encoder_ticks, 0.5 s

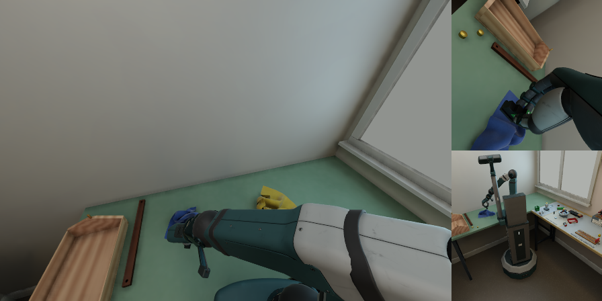R joints -56 -14 145 11 -30, 262 298 187, 30 -10 -95, 17 98 -5, 9, tips 15 35 124, 24 58 126, 7 59 125. Torso joints 618. Base. Camera 27 171 744, 80 -2 -61, -3 -100 0
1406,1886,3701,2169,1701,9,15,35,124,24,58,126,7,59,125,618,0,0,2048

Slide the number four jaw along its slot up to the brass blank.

1648,1909,3682,2161,1704,0,17,52,118,22,48,122,6,51,121,618,0,0,2048
